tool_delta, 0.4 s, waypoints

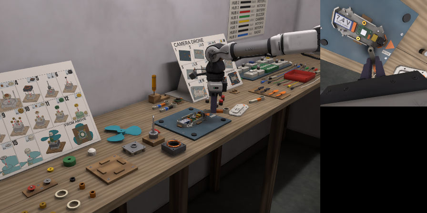R 208 448 1124, 1 100 0, 8 -1 100, 11. Base. Camera 504, 0 36 93, 100 0 0

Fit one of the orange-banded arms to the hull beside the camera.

R500500502500500500497 B500500500
